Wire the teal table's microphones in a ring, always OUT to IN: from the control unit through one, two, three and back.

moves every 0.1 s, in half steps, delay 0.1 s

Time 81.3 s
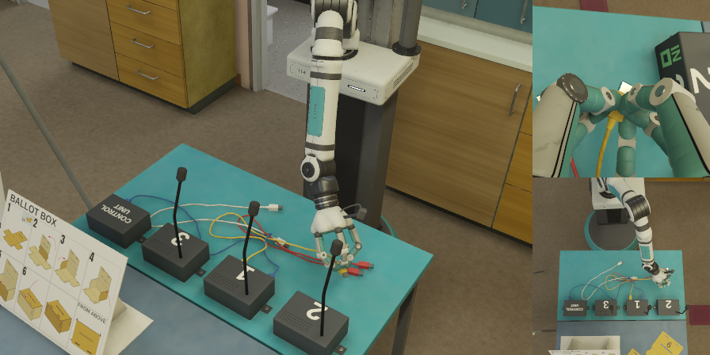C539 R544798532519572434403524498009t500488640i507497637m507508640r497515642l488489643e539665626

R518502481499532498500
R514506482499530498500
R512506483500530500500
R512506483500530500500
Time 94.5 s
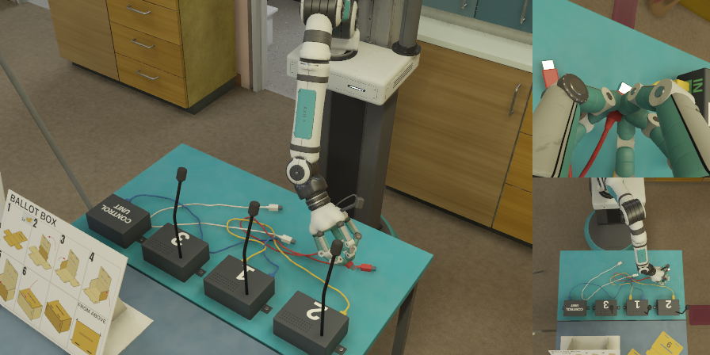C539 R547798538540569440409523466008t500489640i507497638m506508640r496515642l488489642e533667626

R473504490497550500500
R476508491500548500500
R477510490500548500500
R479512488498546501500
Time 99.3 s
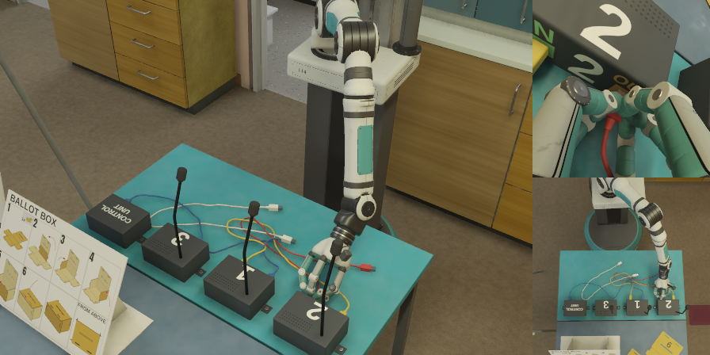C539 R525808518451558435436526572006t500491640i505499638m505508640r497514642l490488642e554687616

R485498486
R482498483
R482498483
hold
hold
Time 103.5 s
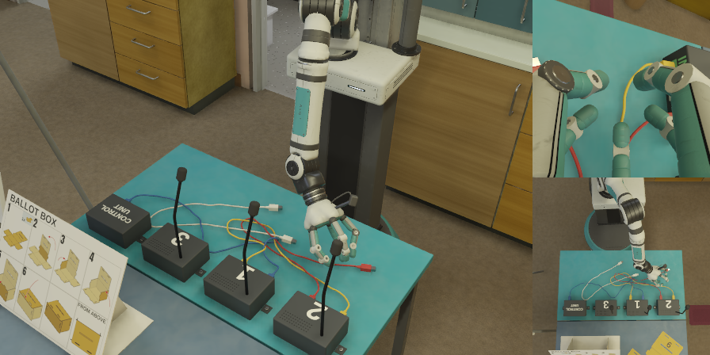C539 R545797542542564436409524465048t500468647i530490647m519526646r481526647l469490647e531666627

R525496534504440502500
R528496534502436503500
R531498534504432505500
R531502532504434505500
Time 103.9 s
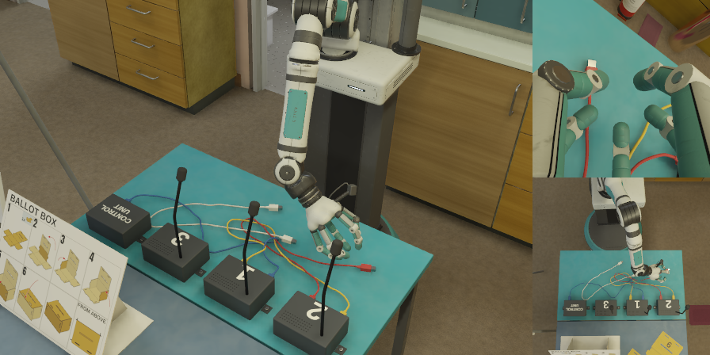C539 R551797549562567459430523432048t500468647i530490647m519526646r481526647l469490647e528668627

R526506525501442504500
R523510520500454503500
R517512512501470502500
R512514506501484502500
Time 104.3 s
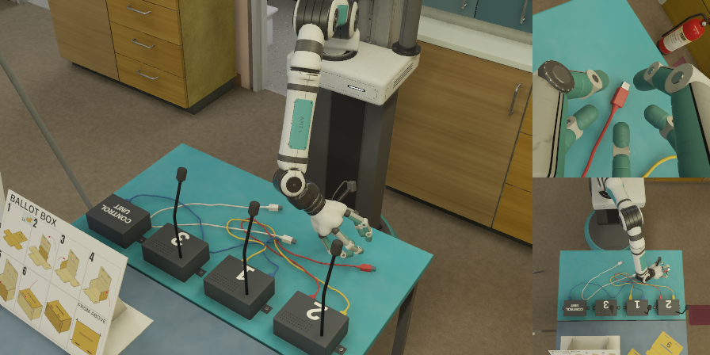C539 R557799554571569486461522411048t500468647i530490647m519526646r481526647l469490647e529674624

R508508504500494500500
hold
hold
R500498500
R508504487500504500500
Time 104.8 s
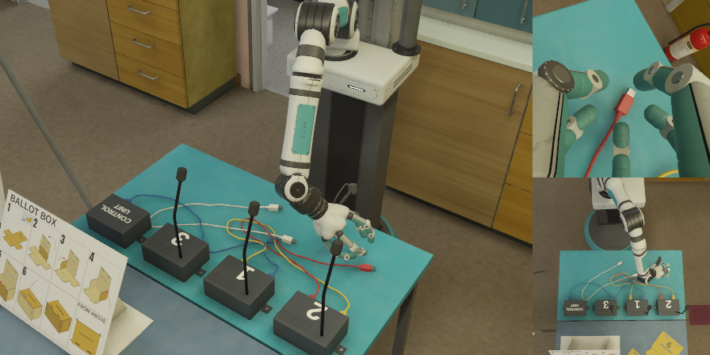C539 R558801555571569490465523409048t500468647i530490647m519526646r481526647l469490647e530677622

R519512476500508500500
R522518473498508501500
R519520478497508500500
R515520486
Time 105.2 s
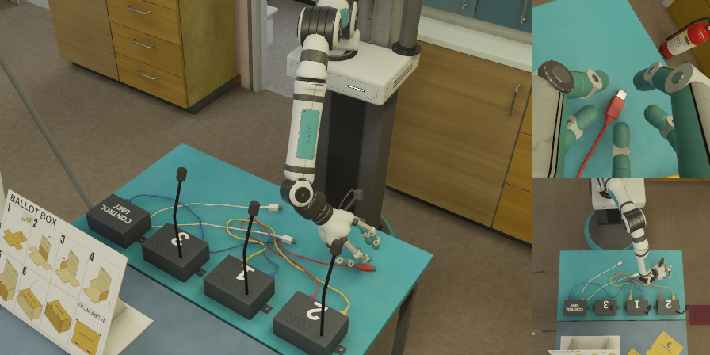C539 R561804550570570487461523411048t500468647i530490647m519526646r481526647l469490647e532680620

R511520494500502500500
R505516496
R500512500t500502500i497501500m499499501r501498500l502501500
R498508504i496501499m499499500r502498499l503501499
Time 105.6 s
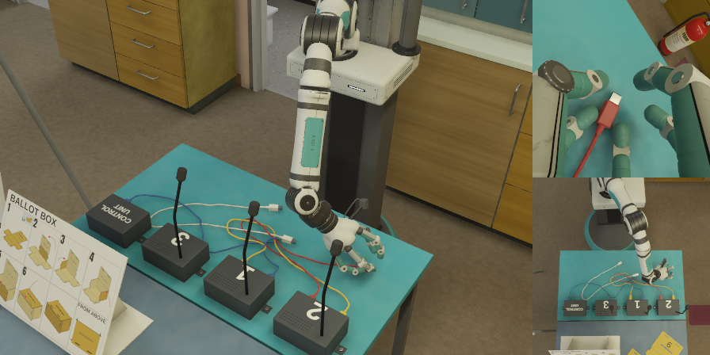C539 R564808547570569485459522412048t500468647i530490647m519526646r481526647l469490647e533684619

R497502502t500508497i489503495m494492496r506491496l511504496
R497500502t500503500i497501500m498498500r501498500l503501500
R497500502t500501500i499500500m499499500r500500501l501500500
R497500502t500504498i494502497m496494497r504494497l506502497
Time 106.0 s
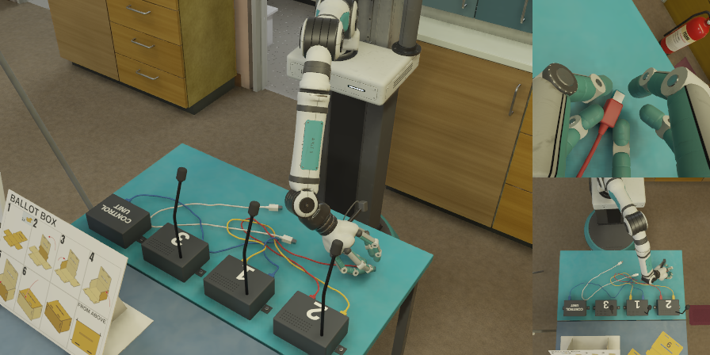C539 R564810547570569485459522412036t500474645i523492645m516521645r485521645l476492645e533685618

Rt500513494i482506491m489485491r511485491l517506491
R498500504t500519490i475508485m484479485r516478484l525509485
Rt500514493i482506489m488484489r511481488l520509488
R500498503i490504494m494491494l514511490
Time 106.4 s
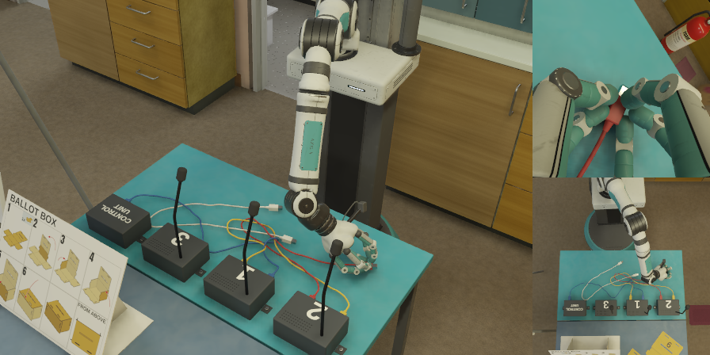C539 R563810548570570485459522412013t500485640i509497638m507509638r495516641l486490641e533686618

Rt500500501i500501501m498497499r500490496l507510496
Rt500494504i508498506m502504504r495497501l498507501
Rt500489505i515496508m507510506r490504504l491504504
Rt500491504m506509505
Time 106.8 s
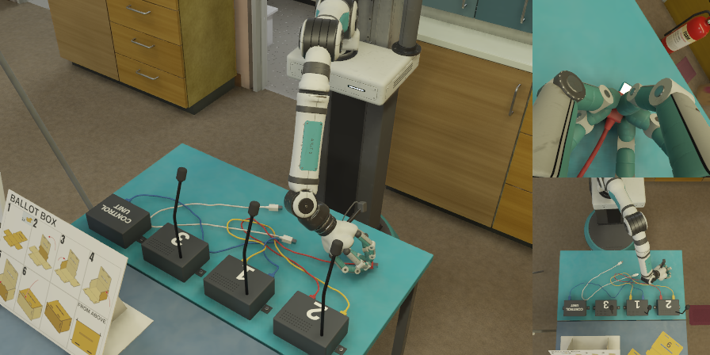C539 R563810548570570485459522412013t500485641i507497638m507510640r495516642l487489642e533686618

Rt500501500i501500500m499499500r499494498l503506498
Rt500512494i485505491m491487491r509484490l516508490
Rt500516491i479507486m487482486r513479485l522510485
Rt500511494i485505490m491487490r509481488l518510488
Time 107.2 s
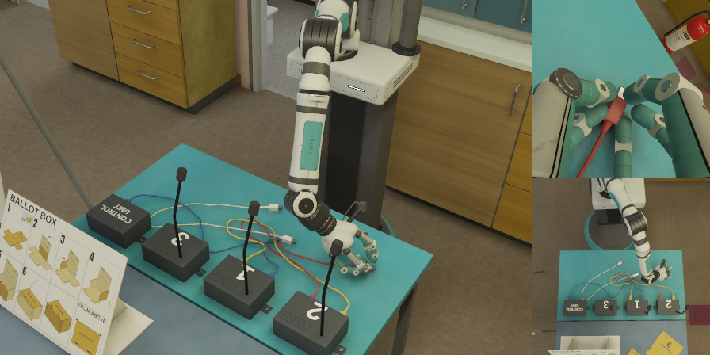C539 R563810548570570485459522412013t500485641i509497639m506509639r494517642l486490641e533686618

Rt500503498i494503496m496493495r504486492l511511492
Rt500497502i504500502m500500501r498494498l503509498
Rt500491504i512497506m504507505r493501502l494506502
Rt500489505i515496507m506510506r491503504l491504504
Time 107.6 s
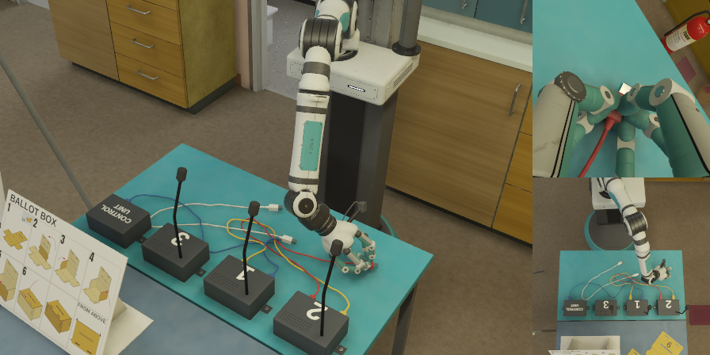C539 R563810548570570485459522412011t500486640i507497638m506509639r495515641l487489641e533686618

Rt500495503i507499504m503505503r495498501l497505501
Rt500507496i491503494m495492494r505487493l511507493
Rt500516491i479507486m488482486r513479485l522510485
Rm490485488r511480486
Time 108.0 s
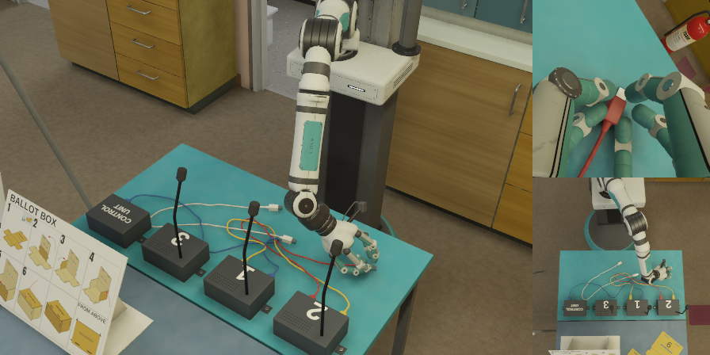C539 R563810548570570485459522412016t500483642i512496640m507511640r493517643l485491642e533686618

Rt500507496i490504494m494491493r506483489l514512489
Rt500500501i500501501m497497499r500490496l507510496
Rt500493503i508498505m502503503r495497500l499507500
Rt500488505i516496508m506510506r490503504l491504504
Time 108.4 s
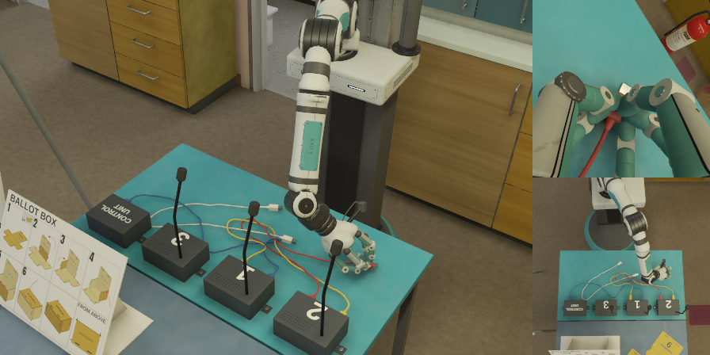C539 R563810548570570485459522412010t500487640i506497637m506509639r496515641l487489641e533686618

Rm506509505
Rt500502500i499501499m499498499r500493497l504506497
Rt500513493i483505489m490486489r510482488l518509488
Rt500516491i479507486m488482486r513479485l522510485
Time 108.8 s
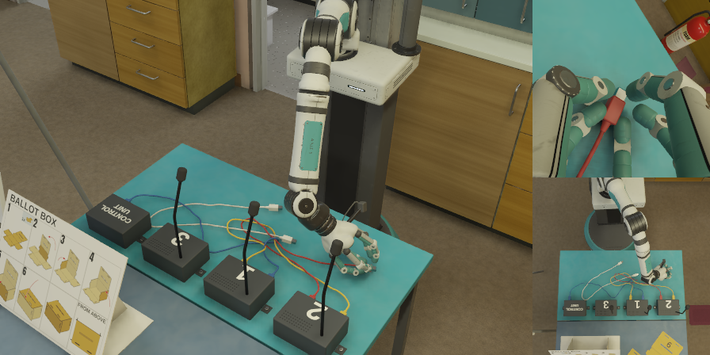C539 R563810548570570485459522412027t500477644i519494644m511516644r488519645l480491645e533686618

Rt500510494i486504491m492489491r508482488l517511488
Rt500503499i495502498m496494496r504487493l511512493
Rt500497502i504500503m500500501r498494498l503509498
Rt500491505i512497507m505507505r493500502l494506502
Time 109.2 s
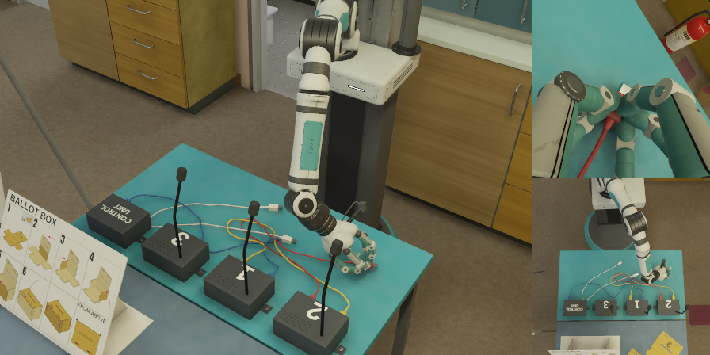C539 R563810548570570485459522412010t500487640i506497637m505509639r495515641l488489641e533686618

Rt500489505i515496507m507510506r491503503l491504503
Rt500495502i507498503m503504502r495498500l497505500
Rt500507496i491503494m494492494r505487493l511508493
Rt500517491i479507486m487482486r513479485l522510485
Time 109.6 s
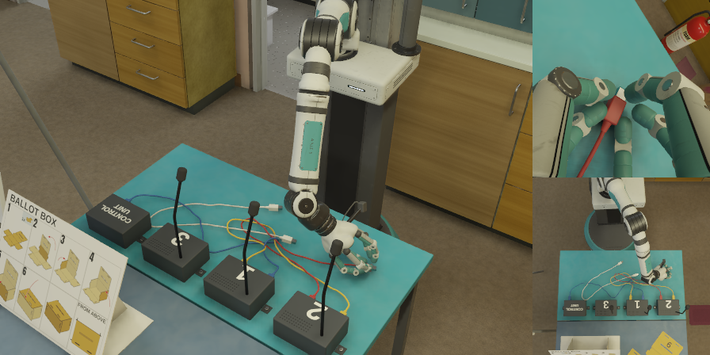C539 R563810548570570485459522412026t500478644i518494643m510516643r488519644l481491644e533686618

Rt500514493i482506489m490485489r511480487l520510487
Rt500507496i491504494m494491493r506483489l514512489
Rt500499500i500501500m498497498r501490495l507510495
Rt500493503i508498505m502503503r496497500l499507500
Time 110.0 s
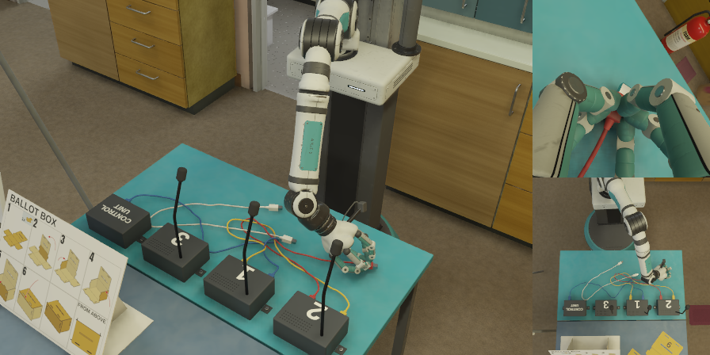C539 R563810548570570485459522412010t500488640i506498637m505509639r495515641l488489641e533686618

Rt500488505i516496508m507510506r491504504l491504504
Ri514497507
Rt500502499i499501499m499499499r500492497l504506497
Rt500513494i483505490m490486490r510482489l518509489
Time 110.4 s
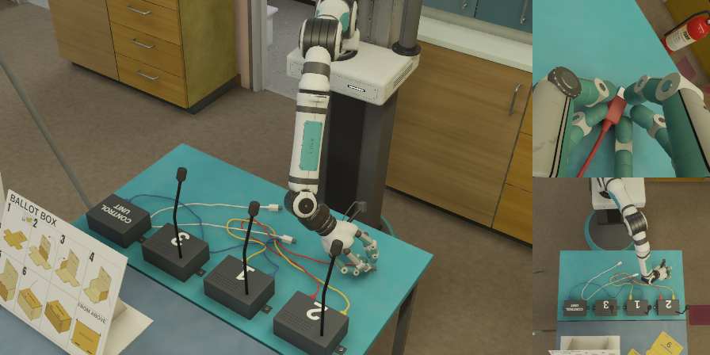C539 R563810548570570485459522412027t500477644i519494644m510516644r488520645l480491645e533686618

Rt500516491i479507486m488482486r513479485l522510485
Rt500510495i486504491m492488491r508482488l516511489
Rt500503498i495502497m496493495r504486492l511511492
Rt500497502i504500503m500500501r498493498l503509498
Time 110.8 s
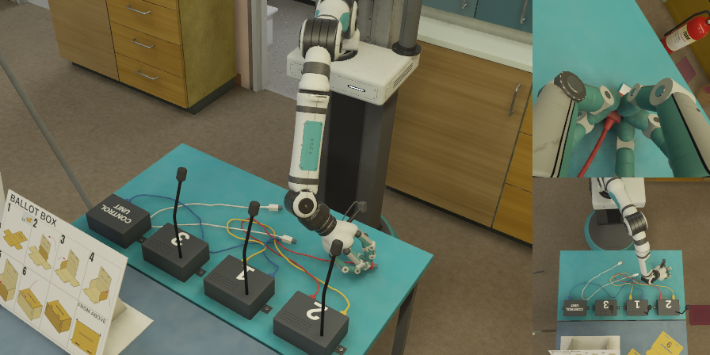C539 R563810548570570485459522412010t500487639i506497637m505509639r495515641l488489641e533686618

Rt500491505i512497507m505507505r493500502l494506502
Rt500489505i515496507m507510506r491503503l491504503
Rt500495502i507499503m503505502r495498500l497505500
Rt500507496i491503494m494492494r505487493l511508493
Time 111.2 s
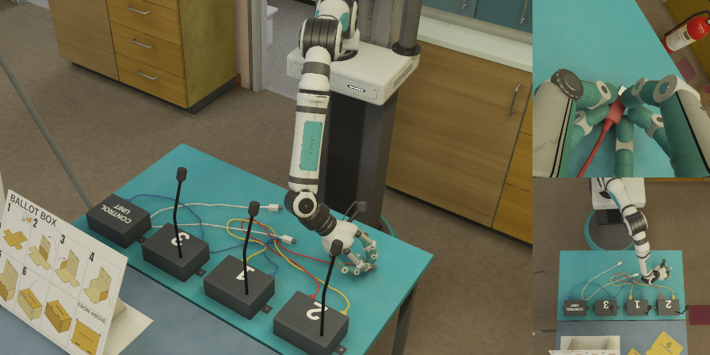C539 R563810548570570485459522412023t500479644i516495643m509514643r490519644l482490644e533686618

Rt500517491i479507486m487482486r513479485l522510485
Rt500514492i482506488m490485489l520510487
Rt500507496i491504494m494491493r506483489l514512490
Rt500499500i500501500m498497498r501490495l507510495
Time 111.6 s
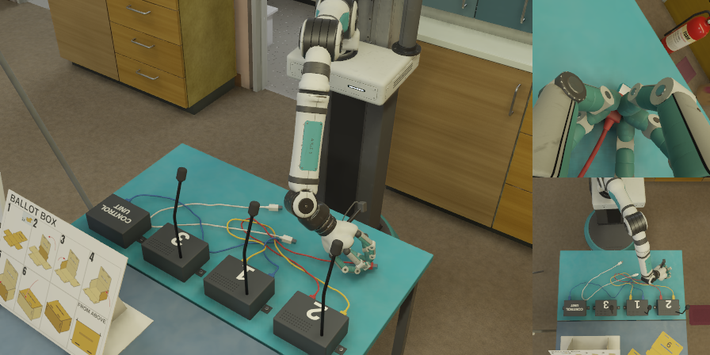C539 R563810548570570485459522412009t500488639i506498636m505509638r495515641l488489641e533686618

Rt500493503i508498505m502503503r496497500l498507500
R500496503t500488506i516496509m507510507r491504504l490504504
R500492503i514497507
R500484503t500502499i499501499m499499499r500492497l504506497
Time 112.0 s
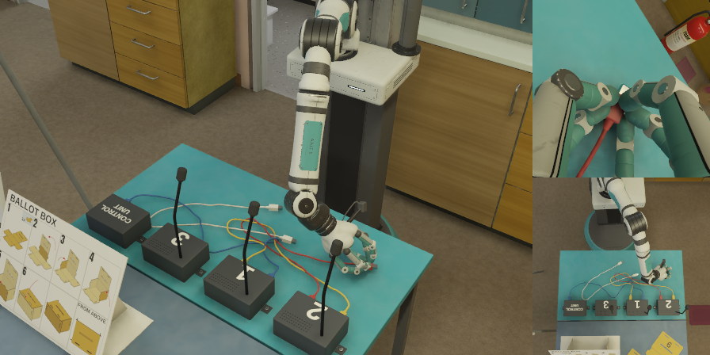C539 R563810548570570485459522412020t500481643i513496641m508512642r492518643l484490643e533686618

R500474503t500513493i483505489m490486489r510482488l519509489
R500468503t500516491i478507486m488482486r513479485l523510485
R500476503t500510494i486504491m492488491r509482488l517511488
Rt500503498i495502497m496494495r504486492l511511492
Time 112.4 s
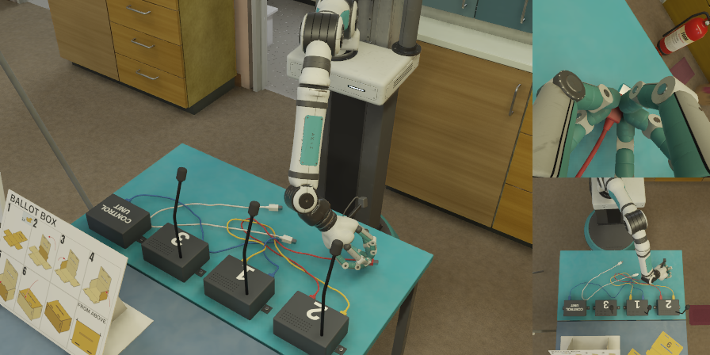C539 R563806548570570485459522412010t500487640i507497637m505509639r495515641l487489641e533682619

Rt500497502i504499503m500500501r498493498l502509498
Rt500491505i512497507m505507505r493500502l494506502
Rt500489506i515496508m507510506r491503504l491504504
R492490503500504500500t500495502i507499503m503505502r495498500l497505500
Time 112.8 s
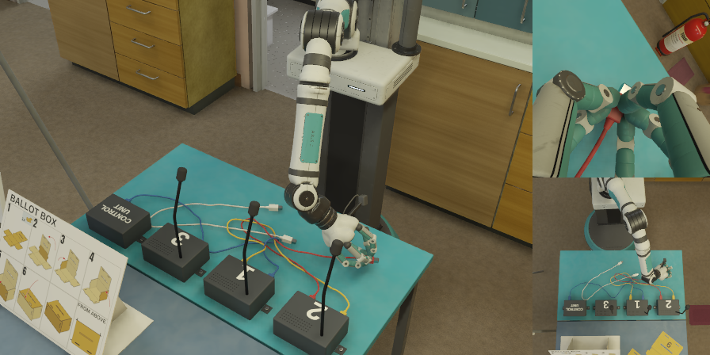C539 R563805548570570485459522412016t500484642i510496640m507511641r493517643l485490642e533681620

R479476508500510500500t500507496i491503494m494492494r505487493l511508493
R456464515500522500500t500517490i479507486m487482486r513479485l522510485
R435458523497538500500t500513492m490485488
R413462535497552500500t500507496i491504493m494491493r506483489l515512489
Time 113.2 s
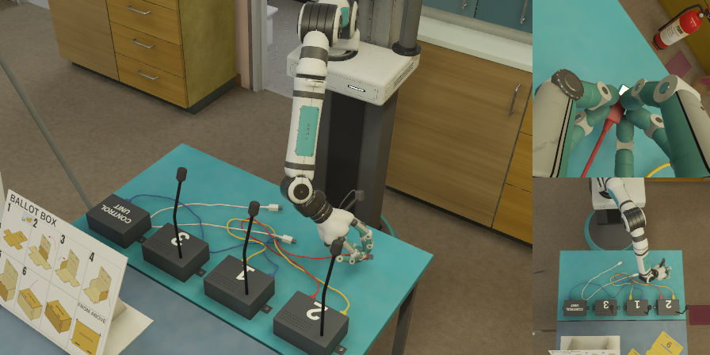C539 R558801549569570479451522416012t500486640i509497638m505509639r494516642l486490641e531676622

R398470544500562500500t500499500i500501500m498497498r501490495l507510495
R388480551500568500500t500493504i508498505m502504503r495497500l499507500
R387486556500568500500t500488506i515496508m507510507r490504504l491504504
R390492560500568500500
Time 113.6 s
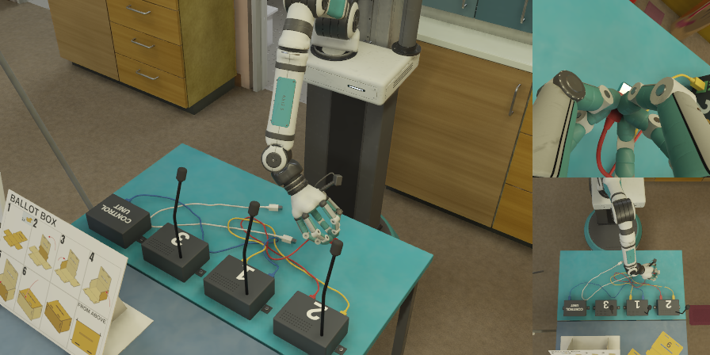C539 R536794557552569450419522445013t500485641i508497638m506510639r494516642l487489642e523661633

R393496560498568501500t500502499i499501499m499498499r500493497l504506497
R393500560500570503500t500513493i484506490m490486490r510482489l518509489
R390504557500570503500t500516491i479507486m488482486r513479485l522510485
R388512551498570501500t500510494i486504490m492488490r509481487l516511488
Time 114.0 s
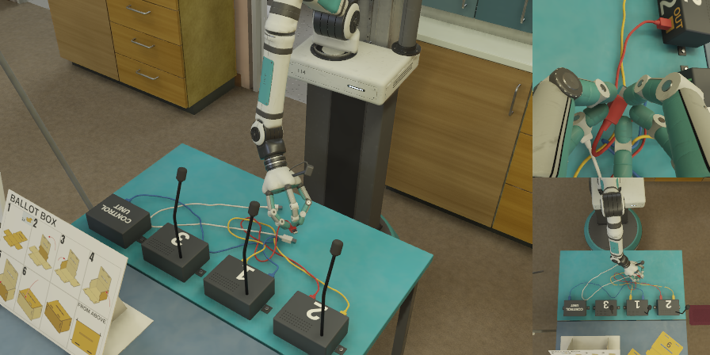C539 R512793569520569430403521493017t500483642i513496640m507511641r492517643l485490642e516654643

R387520542498570501500t500503498i495502497m495493495r504486492l511512492
R387526529500568503500t500497502i504499503m500500501r498494497l503509497
R390534512500566503500t500491505i512497507m505507505r493501502l494506502
R403536497500560503500t500489505i515496507m507510505r491503503l491504503
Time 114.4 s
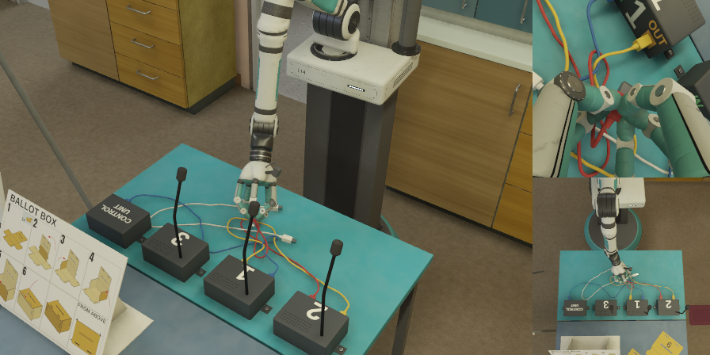C539 R486798579483569429412521542011t500486640i507497637m506509640r495515642l487489641e511656644

R423532487501550502500t500495502i507499503m503504502r496498500l496505501
R441526481498534501500t500507496i491503495m494492494r506487493l510508494
R452520476498520501500t500516491i479507486m487482486r514479485l521510486
R460516473i482506489m490485489l518510488
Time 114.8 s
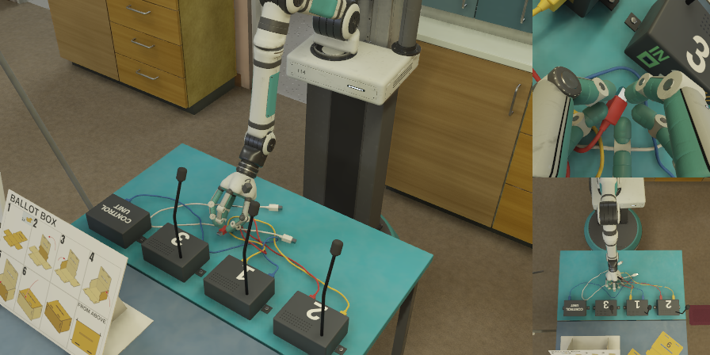C539 R467805578458569440433521571023t500480643i516495642m509514642r489519644l483491643e509664639

R470510473t500509496r508481488l515512490
R481504482498502501500t500502500i498502500m499498501r503487494l507510495
R492500493t500496503i506500504m504505505r498494499l499507500
Rt500490505i514498507m508511508r493500503l491504504
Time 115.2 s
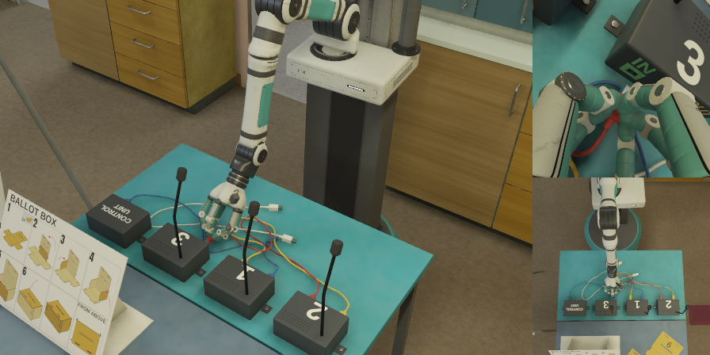C539 R460808573455569442436521574010t500486641i507496638m503507638r494517643l488490642e507669637

Rt500492504i512498506r494499502
Rt500498501i503500502m502503502r498495499l499505500
R499498498501498502500t500510495i488504493m493490493r508485491l513508492
R496498491506492505500t500517490i477507485m487481485r514477483l523511484
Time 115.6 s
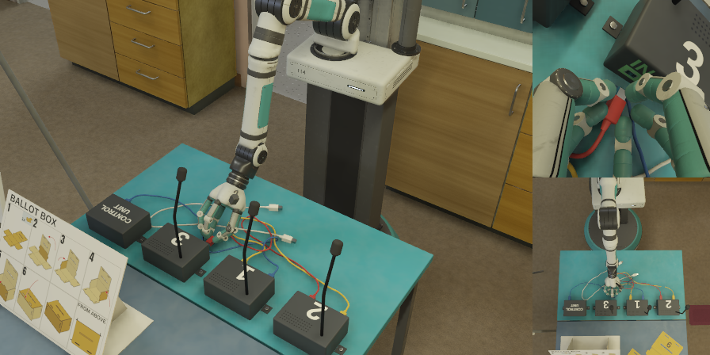C539 R460808573455568442436521574026t500479645i518495644m509516644r488519646l481491645e507669637

R492496486509490506500t500513492i482506487m490485488l519511486
R493498488t500509495i489505492m494490493r508479487l515512488
R493498490t500502500i498502500m500498501r503486494l507509495
R492498493t500496503i506500504m504505506r498493499l499506500
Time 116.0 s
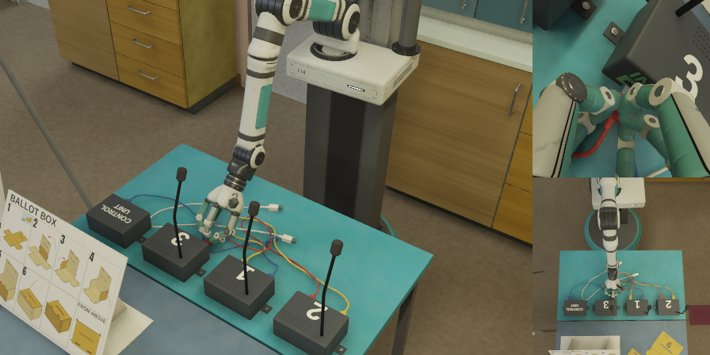C539 R459808570456570443432515571008t500488640i507497638m502506637r495517643l488490642e507669636

R492496493t500492504i512498506m508510508r494498501l493504503
Rt500493503m507509506
Rt500500499i500501500m501500500r501492497l503506498
Rt500511494i485505491m492488491r510482489l516510490
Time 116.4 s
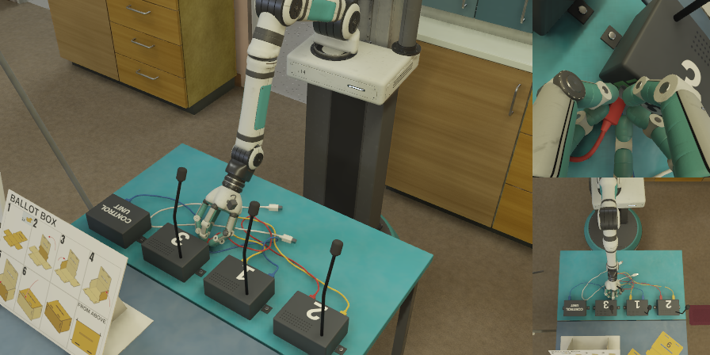C539 R458808569456570443432515571021t500481644i516495643m508514644r489519645l482491645e507670636

Rt500516491i478507485m488482485r515476483l523512484
Ri483505488m491486489r511478485l520512486
R498498501t500505498i493503496m497494497r506483490l512511492
R502498506t500498502i501501502m502501503r501490497l504508498
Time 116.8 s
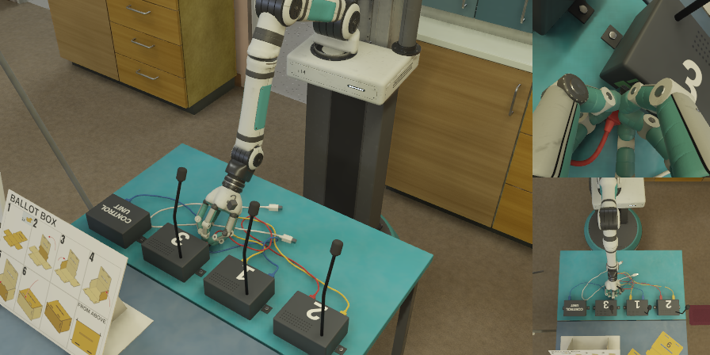C539 R458808569456570443432515571007t500489640i507497639m502506638r495517643l488490642e507670636

R506496511t500492504i510498505m506508506r495497501l495505502
R504488509t500492504i510498505m507509506r495498501l494504502
R502484503t500496502i505499502m504505503r497495499l498505500
R498488497t500507496i490503494m495493495r506485492l511509493
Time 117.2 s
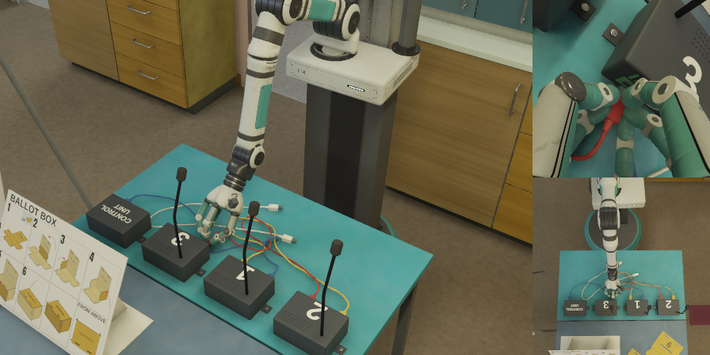C539 R459807570456570443432515571018t500482644i515495643m506511643r491518645l484490644e507669637

R496496495t500516491i479507486m488483487r513477484l522512485
R494498495t500515491i480507486m489484487r512477483l521512485
R495498496t500508495i489505492m494491492r508479486l516512488
Rt500502499i496503498m499497499r504485492l509509494
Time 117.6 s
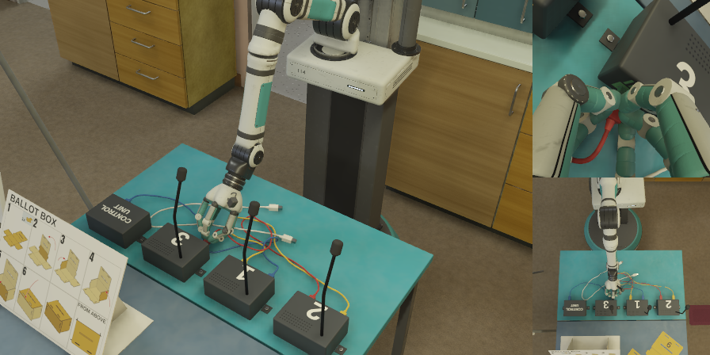C539 R458806568456570443432515571007t500489641i507497639m502506638r495517644l488491642e508668637

Rt500496502i505500503m503504504r498492498l500507499
Rt500492504i510499506m506508507r495497501l495505503
Rt500494503i509499504l496505502
Rt500497502i504500502m503504503r498495499l499505500
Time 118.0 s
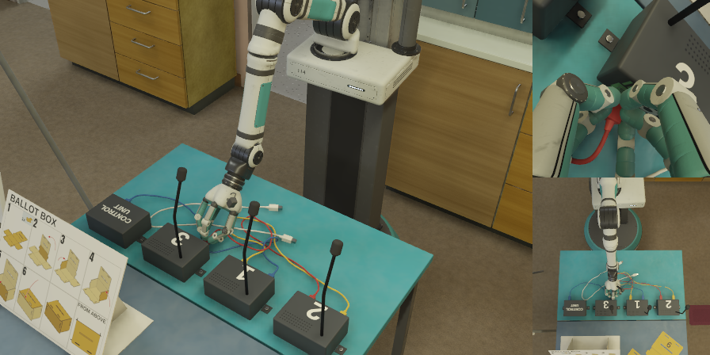C539 R458806568456570443432515571016t500483644i514496643m505510643r492518646l485491645e508668637

Rt500508496i490503494m494492494r506485492l511508493
Rt500516491i479506486m488483486r512477484l521511485
R498500501495500504500t500522485i471509476m484476476r518468473l530515474
R497504500487500510500t500516489i478508482m488483483r514471476l526515478
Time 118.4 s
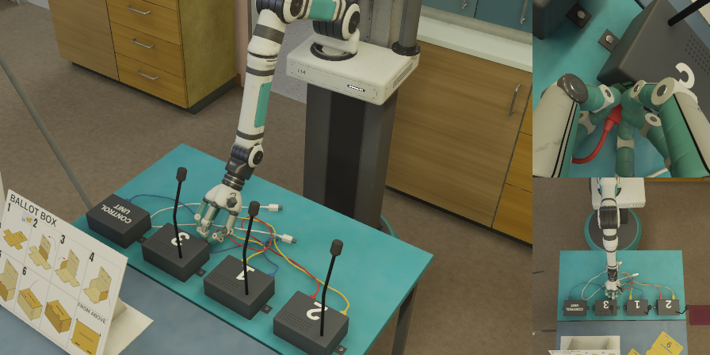C539 R458806568456569443432515571006t500489641i508497640m501505639r495517644l488491643e508669637

R497506500482500513500t500509494i487506490m493491492r509477484l518513485
R498506497482500513500t500502499i495501497m503501503r500485493l510510493
R499506498487500510500t500496502i503498503m511511514r498499500l503505498
R496502498t500488506i514494508m515516518r493507506l492501504
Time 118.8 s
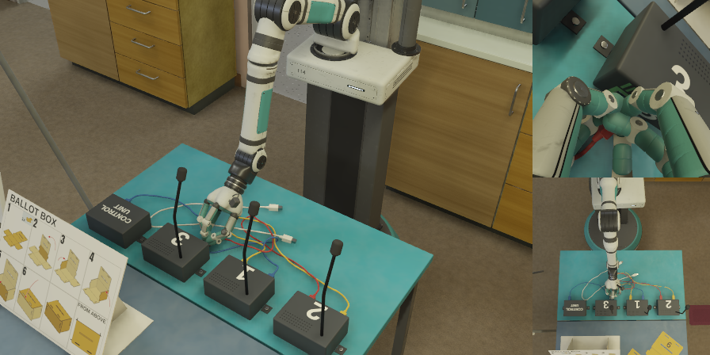C539 R457807567450559436430517570001t500491640i507501639m492497629r496507641l488493643e506674634

R496498498t500493506i510496508m513514517r495504506l496502504
Ri506497505r498500503l499502502
Rt500502501
Rt500506497i497500498m496495497r505492495l509503495
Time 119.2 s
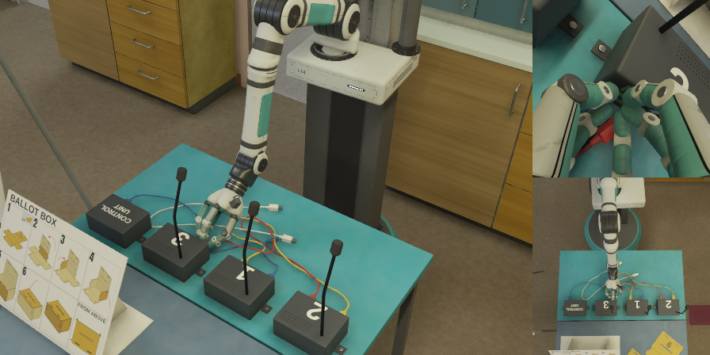C539 R457807567450557435430518569013t500483647i513498644m505510646r492512647l484496647e506675634

Rt500511493i489502493m491487490r510486490l517505490
R501498502t500511493i488503492m490486489r511486489l517505489
R508494511t500500498i497501497m497497495r504496495l504502496
R515488516499506498500t500487503i512497503m507511501r494510501l488497502
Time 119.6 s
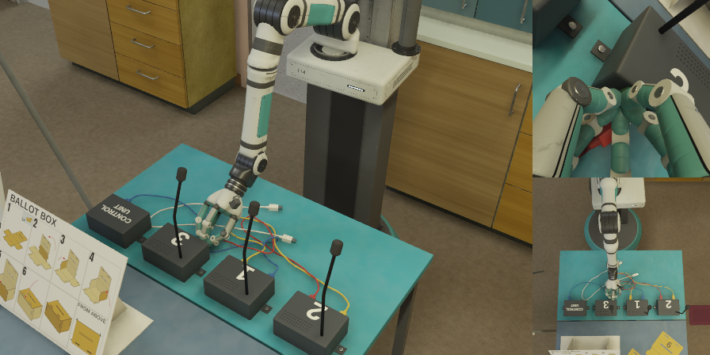C539 R457807567450557435430518569003t500489643i510496642m504506644r494507644l491497643e506675634

R515488516499518496500t500480504i521494505m513519503r488518503l479494504
R512488509501530492500t500483503m512517503
R512488506504540489500m508511502l488496502
R514484505503546488500m504505501
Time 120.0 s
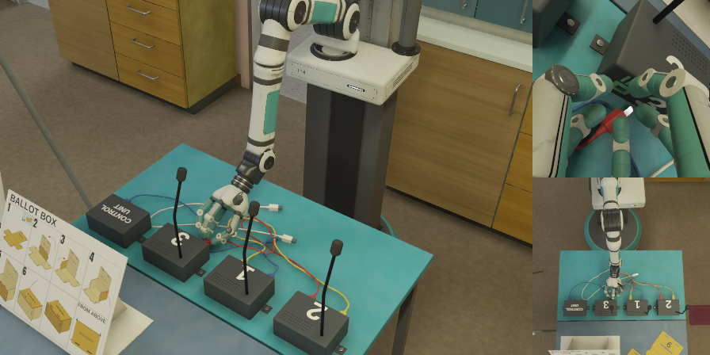C539 R459805570444559442440520578038t500471647i526492646m515521646r484521646l474492646e511671633

R515484504503548488500
R513482500503546488500
R510484500502540489500
R508488501501532492500
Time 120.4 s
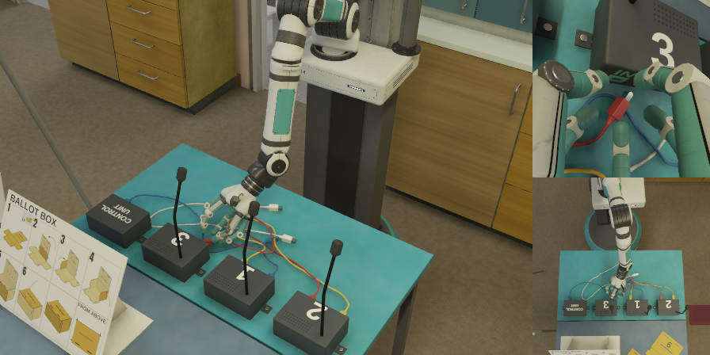C539 R462802570433567467476522594047t500468646i531490647m518526647r482525647l470490647e522667630

R504490502501522494500
R501494502500512497500
hold
hold
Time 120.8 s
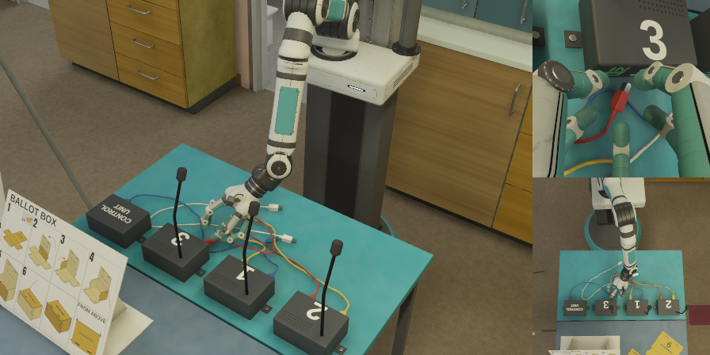C539 R463801570432569477489522597048t500468646i531490647m518526647r482525647l470490647e523667629

hold
R486504508493492500500t500503500i496501500m498497500r502498500l503501500
R472510513486486501500t500503499i495501498m498496498r503496498l505501498
R468516514486484501500t500509496i486504494m492488494r509488494l514504494
